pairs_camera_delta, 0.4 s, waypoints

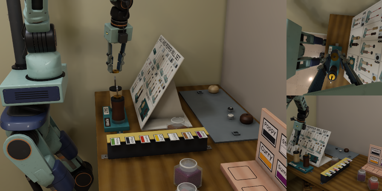R -116 -120 1376, -13 82 55, 86 -19 48, 30. Base. Camera 599, -1 -93 -36

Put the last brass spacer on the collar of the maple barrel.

position x=-1 y=+27 z=+8 rotation rx=+1.0 ry=+0.0 rz=-0.1 grip=-6
